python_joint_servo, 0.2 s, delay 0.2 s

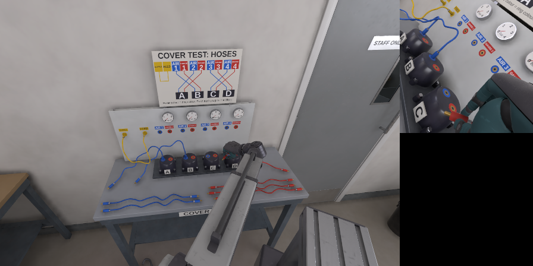R joints 92 85 118 56 -68 -92, 182 -661 997, 27 -25 -93, 91 -26 33, 0, tips 19 40 120, 16 61 122, 6 35 81, -8 30 75, -17 28 70. Torso joints 699. Base. Head -64 35. Camera -10 90 1696, 35 -74 -58, -90 -43 0
arm.servo_j([1.613, 1.489, 0.118, 0.980, -1.195, -1.604])
arm.gripper.move(0.000)
arm.move_thumb(0.019, 0.040, 0.120)
arm.move_index(0.016, 0.061, 0.122)
arm.move_middle(0.006, 0.035, 0.081)
arm.move_ring(-0.008, 0.030, 0.075)
arm.move_little(-0.017, 0.028, 0.070)
torso.move(0.699)
base.move(0.000, 0.000, 0.000)
head.move(-1.123, 0.615)

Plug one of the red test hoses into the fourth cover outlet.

arm.servo_j([1.648, 1.510, 0.154, 1.025, -1.260, -2.010])
arm.move_thumb(0.020, 0.067, 0.105)
arm.move_index(0.022, 0.031, 0.109)
arm.move_middle(0.006, 0.034, 0.081)
arm.move_ring(-0.008, 0.030, 0.072)
arm.move_little(-0.015, 0.029, 0.071)
